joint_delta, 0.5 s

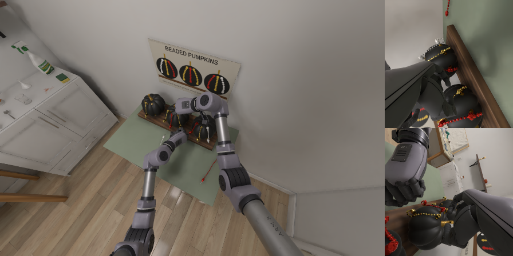R joints 43 -12 63 -148 77 83, 658 53 1029, 51 11 -85, -9 99 7, 11, tips 16 29 109, 22 65 109, 5 43 74, -11 40 66, -27 38 59. L joints 5 -5 93 -141 40 54, 590 81 930, 89 19 -41, -17 98 7, 11, tips 15 -28 108, 23 -65 110, 5 -44 74, -11 -40 66, -27 -38 60. Torso joints 575. Base. Head 0 60. Camera 228 0 1592, 50 0 -86, 0 -100 0

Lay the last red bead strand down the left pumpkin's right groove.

R499500501500501501500t500500500i501500500m500500500r500500500l500500500 L500501500501500500500t501501500i500500501m500500499r500500500l500500499 B452564379
